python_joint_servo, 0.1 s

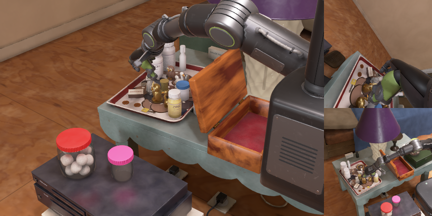R joints 123 -17 -27 69 19 -24 0, 660 -225 567, -4 -26 -96, 98 -19 1, 28, tips 18 21 97, 19 80 97, 6 50 71, -12 46 64, -26 44 58. Torso joints 386. Camera -131 650 1190, 54 -65 -54, -78 -62 -3
arm.servo_j([2.139, -0.298, -0.463, 1.204, 0.323, -0.420, -0.004])
arm.gripper.move(0.028)
arm.move_thumb(0.018, 0.021, 0.097)
arm.move_index(0.019, 0.080, 0.097)
arm.move_middle(0.006, 0.050, 0.071)
arm.move_ring(-0.012, 0.046, 0.064)
arm.move_little(-0.026, 0.044, 0.058)
torso.move(0.386)

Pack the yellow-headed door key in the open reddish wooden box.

arm.servo_j([2.117, -0.301, -0.494, 1.192, 0.268, -0.426, 0.050])
arm.move_index(0.019, 0.080, 0.098)
arm.move_little(-0.026, 0.044, 0.057)
